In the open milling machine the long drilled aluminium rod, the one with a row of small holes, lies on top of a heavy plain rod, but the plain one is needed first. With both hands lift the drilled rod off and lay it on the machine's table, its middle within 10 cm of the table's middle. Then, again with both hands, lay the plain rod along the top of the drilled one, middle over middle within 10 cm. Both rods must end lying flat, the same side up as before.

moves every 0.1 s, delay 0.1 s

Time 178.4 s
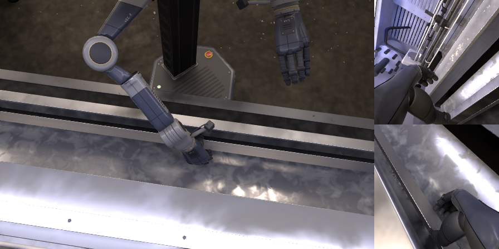C568 R517788343522581555541543420042t516517625i521575625m504574625r488570621l473572609e442698381 L568693367536587466514531594076t515499625i521408626m504407625r488407622l473409609e619660454

R502502504504503505500t499500500i500501500m500503500r500507501l500505501
R502502504504504507500i500502500m500503500r500508501l500507500
R503503504504504507500i500501500r499509501
R503504504505503507500t502500500i500499500r499509501l499506499
R503505504505504508500t503500500m499502501r498508501
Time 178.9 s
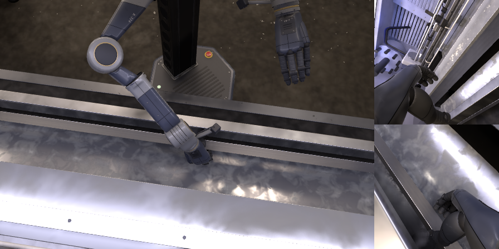C568 R518788343517580558532551420043t512518625i521578625m505575625r489572621l473576609e448694376 L568693367536587466514531594076t515499625i521408626m504407625r488407622l473409609e619660454

R503505505504504508500t504500500r498509501l499504500
R502506505504504508500i500499500l499503500
R502506505505505507500t505499500r497509501
R502506505505505507500t506499500i500499500l499500500
R501506506504505507500t506498500m498505502e518497492
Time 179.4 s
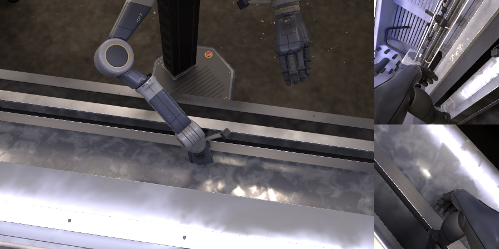C568 R520788343512579561519558421039t512520624i521576625m505573625r489574621l472581609e455691372 L568693367536587466514531594076t515499625i521408626m504407625r488407622l473409609e619660454

R501507506504505507500t506498500i500499500l500497500
R502506506505505507500t507497500r497508501
R502506507505505507500m499507502
R502507507504506506500t506496500m499508502r497508500l500499500
R502507507504506505500i500499500l500499500
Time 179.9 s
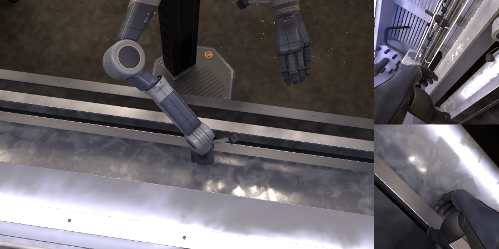C568 R521788342508577563506563422036t515522624i521575625m504571625r487575622l472578609e462688370 L568693367536587466514531594076t515499625i521408626m504407625r488407622l473409609e618660454

R502507507504506505500t505495500m499510501
R502507507504506505500r498507501
R502507508503506505500t504494500m499511501
R502507508503506504500m499512502r499506501
R501506508503504502500m499513502
